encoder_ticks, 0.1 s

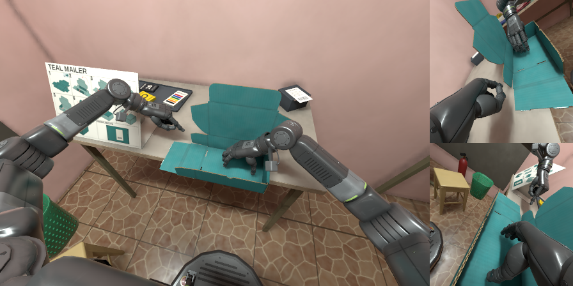R joints 54 22 -58 94 72 -71 -26, 441 23 830, -4 2 -100, 12 99 2, 88, tips 15 -5 124, 21 98 126, 4 98 126, -12 99 121, -28 99 105. L joints 60 59 -55 76 110 -67 -62, 526 331 872, 4 -11 -99, -40 91 -12, 0, tips 33 -78 95, 28 -106 124, 5 -40 64, -10 -37 59, -22 -37 54. Torso joints 270. Base. Head 14 46. Camera 100 22 1356, 63 17 -76, 24 -97 -1
2665,2293,1386,3113,2872,1242,1753,88,15,-5,124,21,98,126,4,98,126,-12,99,121,-28,99,105,2733,2716,1417,2911,3302,1284,1344,0,33,-78,95,28,-106,124,5,-40,64,-10,-37,59,-22,-37,54,270,0,0,2048,2207,2570

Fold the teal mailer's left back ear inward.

2659,2299,1381,3098,2846,1261,1735,88,16,-5,124,21,98,126,3,98,126,-12,100,121,-28,100,105,2743,2634,1411,2826,3282,1281,1303,0,34,-78,95,29,-111,121,5,-40,64,-10,-37,59,-21,-38,54,270,0,0,2048,2206,2569
